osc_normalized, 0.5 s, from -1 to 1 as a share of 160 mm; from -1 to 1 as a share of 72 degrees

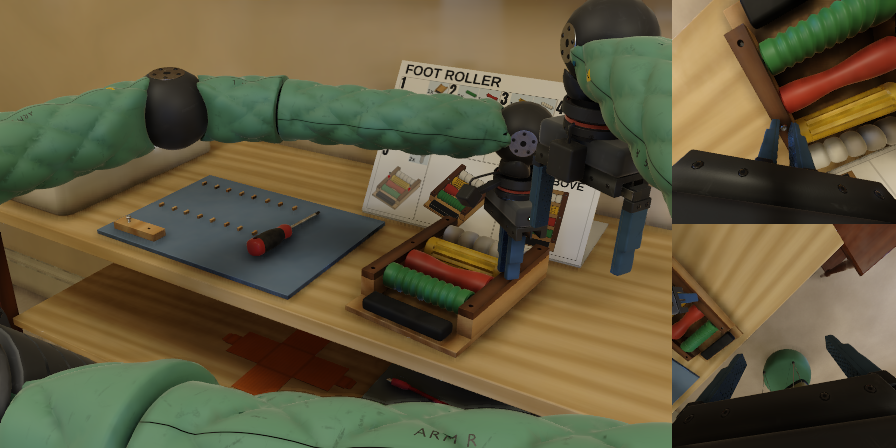R 603 -497 249, 1 0 -100, -48 -88 -1, 110. L 814 -352 68, 0 0 -100, 69 73 0, 14. Base. Camera -125 -674 611, 75 50 -44, 56 -83 0

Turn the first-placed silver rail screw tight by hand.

[0.000, 0.000, 0.000, 0.000, 0.000, 0.000, -1.00, -0.003, -0.001, 0.000, 0.001, 0.001, 0.769, 0.75, 0.000, 0.000, 0.000]
